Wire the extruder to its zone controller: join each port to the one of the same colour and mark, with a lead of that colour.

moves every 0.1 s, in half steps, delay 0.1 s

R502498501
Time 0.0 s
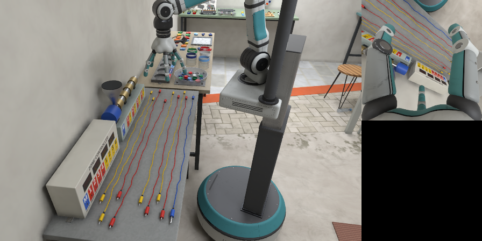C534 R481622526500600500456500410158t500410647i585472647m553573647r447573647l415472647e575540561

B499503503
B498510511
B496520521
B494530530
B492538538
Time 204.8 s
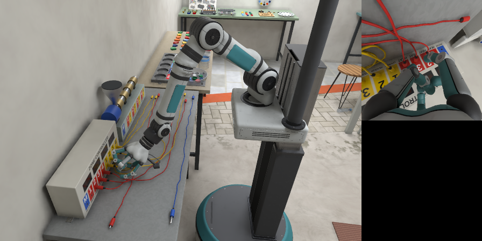C534 R437702445436564456448423464038t500528600i519493647m516522607r483521607l481493646e521572490

R501498454500456500500
R500498451501458498500
R501496446503458497500
R502498442505456497500
R503498437507458494500
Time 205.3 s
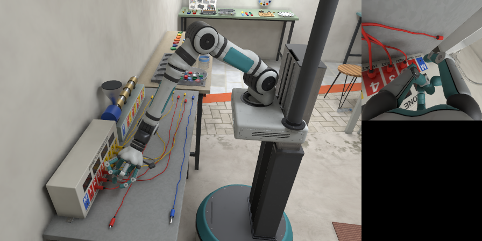C534 R437702430460566437465425444038t500528600i519493647m516522607r483521607l481493646e517577490

R502500434511462493500
R502498434513464495500
R504500439515468494500
R504500448515474494500
R502500458514482497500
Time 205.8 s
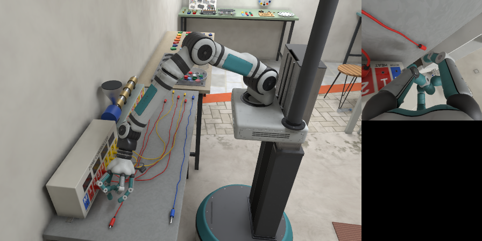C534 R438703412484576437481435426038t500528600i519493647m516522607r483521607l481493646e515585483

R503500468510486498500
R503498479506490499500
R503498487504494499500
hold
hold
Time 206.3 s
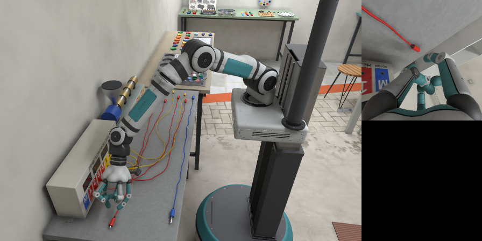C534 R438703406490580441486440421038t500528600i519493647m516522607r483521607l481493646e515589479

hold
hold
hold
R500504500498500500500
R499514496494500501500
R497528495488500503500
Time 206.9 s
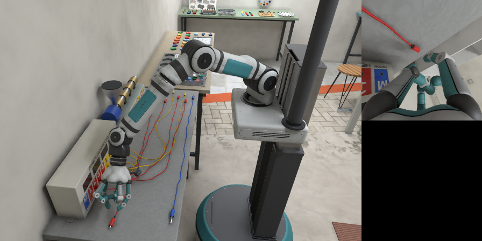C534 R437705406490579439487438422038t500528600i519493647m516522607r483521607l481493646e514590479

R496540493484500504500
R496546493484502504500
R496544491484502504500
R499534494488500503500
R501524498494500501500
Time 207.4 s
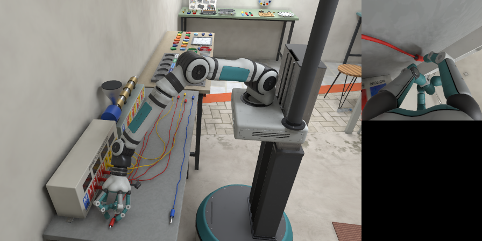C534 R436717403488570430488428431038t500528600i519493647m516522607r483521607l481493646e510601479

R500512500
R502506501498500500500
R502504501l500499501
Ri501497501l499498502
Ri501495502l498497503
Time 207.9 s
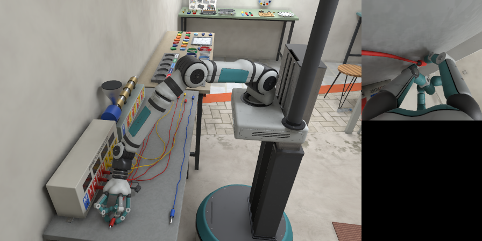C534 R435719403487569428488427432038t500528600i519496646m516522607r483521607l482495646e509603479

Ri501493502l497495504
Ri489499499l511500499
Ri480504488l520505488
hold
Ri487501491l514501490
Ri488498493l513498492
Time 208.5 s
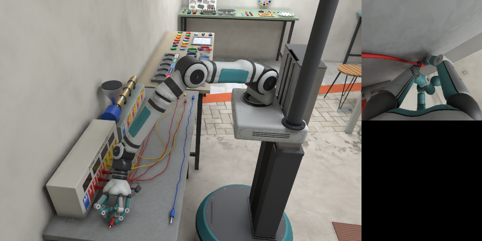C534 R436719403487569428488427432038t500528600i513498644m516522607r483521607l488499644e509604479

hold
hold
Ri488500493
hold
hold
R503482503500502500500
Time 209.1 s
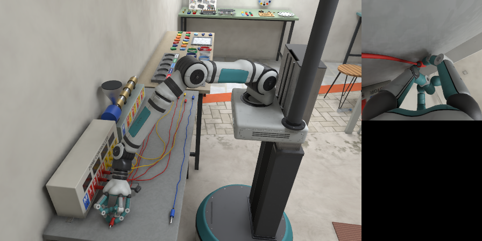C534 R436719403487569428488427432038t500528600i513496644m516522607r483521607l488497644e509604479

R503466503500506500500
R502454508496518501500
R501454514495530503500
R502466518493536504500
R502480518493540504500
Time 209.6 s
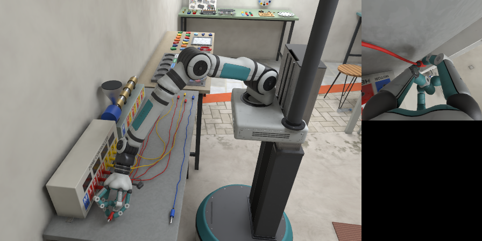C534 R435710405474566430478425437038t500528600i514496644m516522607r483521607l488497644e513591479

R500490518495540503500
R500492518495538503500
R502496518495536503500
R500494516497536503500
R500496516499536502500
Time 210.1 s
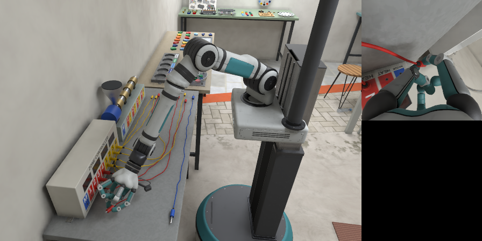C534 R434708410449562440460421453038t500528600i514496644m516522607r483521607l488497644e518585476

R500496516499536502500
R500494516498538500500
R498494517500538500500
R500496516501538498500
R500496516501538498500
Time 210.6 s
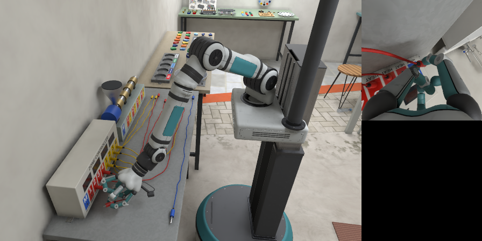C534 R433707414432561461447421469038t500528600i514496644m516522607r483521607l488497644e523584470

R499494515501536498500
R498494517503536495500
R498496517502538493500
R498500517502538491500
R496502517500536492500
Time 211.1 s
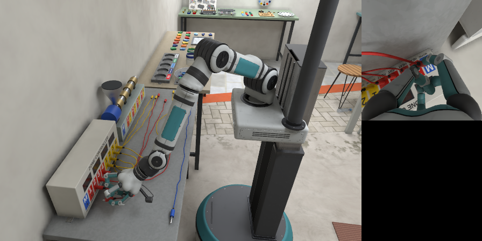C534 R432707419425565487436424488038t500528600i514496644m516522607r483521607l488497644e526584465

R492506518501536494500
R490512517501532494500
R487520514501526494500
R484524512499520496500
R486520510500512498500
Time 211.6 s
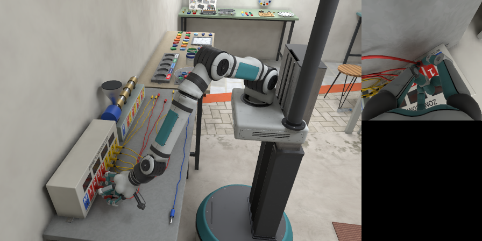C534 R429711423429570508430429508038t500528600i514495644m516522607r483521607l488497644e524592462

R491512506
R497504503
hold
hold
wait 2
R498494500
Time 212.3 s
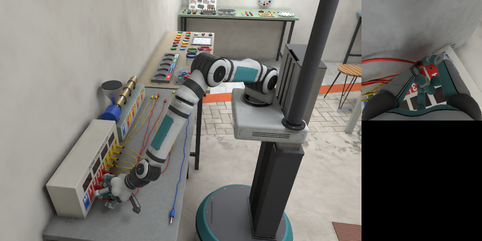C534 R427714424430570510430429510038t500528600i514495644m516522607r483521607l488497644e523594462

R492490502
R484484504500498498500
R479480505
R475482506
R477490506
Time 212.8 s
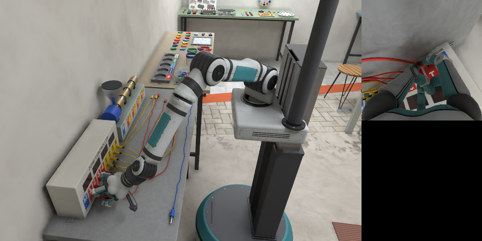C534 R422711424430571510430430509038t500528600i514495644m516522607r483521607l488497644e522594464

R483494504
R488498503
R492496502
R495496503
R495496503
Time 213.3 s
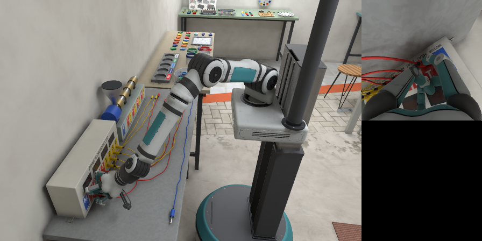C534 R418710425430571510429430509038t500528600i514495644m516522607r483521607l488496644e521596464

R495496503
hold
R497498503
hold
hold
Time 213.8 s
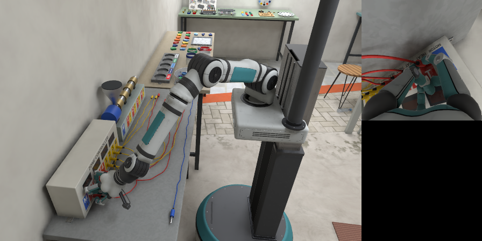C534 R418711425431571510429430509038t500528600i513493644m516522607r483521607l488494644e520596464

R493496504
R489494505
R486494503
R488496503
R491496504
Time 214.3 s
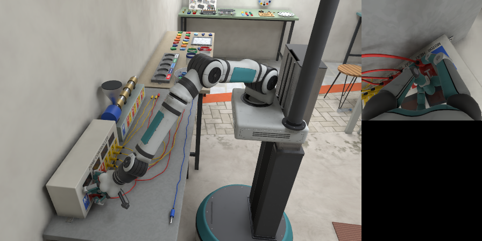C534 R416710425431571510429430509038t500528600i514492644m516522607r483521607l489492644e520597465

hold
hold
hold
Ri510497499l490497500
hold
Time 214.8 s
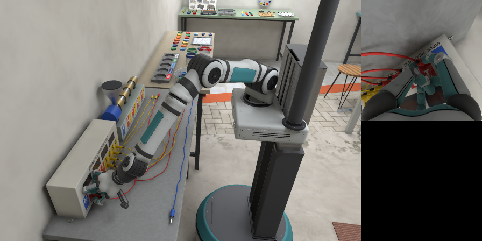C534 R416710425431571510429430509038t500528600i515492644m516522607r483521607l488491643e520597465

Rl490497499
R497500505500500500500i507497500l490497499
Ri501499501l490497498
Ri499500501l489498499
Rl486498502
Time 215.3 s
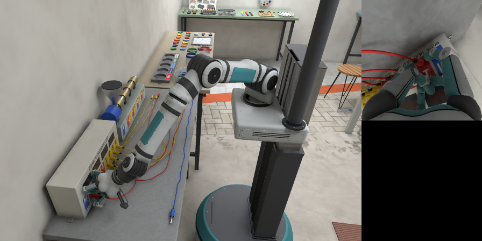C534 R415710425429570509430429509038t500528600i524488644m515521607r483521607l480487638e520597465

Ri498501500l485498506
Rl489499506
Rl496500505
hold
Rl503500501
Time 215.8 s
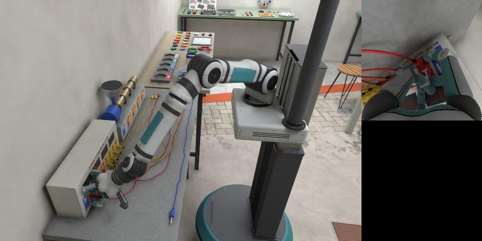C534 R415709424430571510430429509038t500528600i522489644m516521607r483521607l476488642e520597465

R499502506l504499502
R503504505l504499502
R513504501
R524504498l499499501
R532504496l495499500
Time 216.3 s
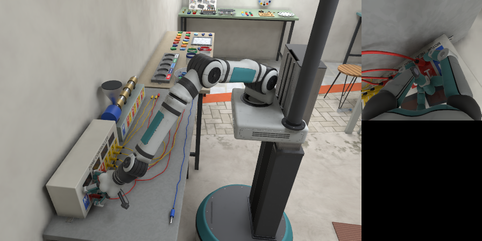C534 R418711425430571510430430509038t500528600i522489644m516522607r483521607l481487644e521596464

R528500497i500501500l494500499
R518498498i499502501l498503501
R510498500i499503502l500505502
Rl502505503
hold
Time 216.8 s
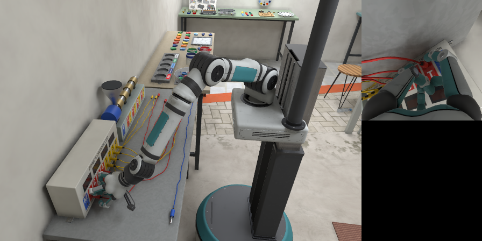C534 R422711424430571509430430509038t500528600i522492646m516522607r483521607l477491645e522594463

hold
Ri490504500l510504500
hold
Ri490504500l510504500
Ri489504497l511504498
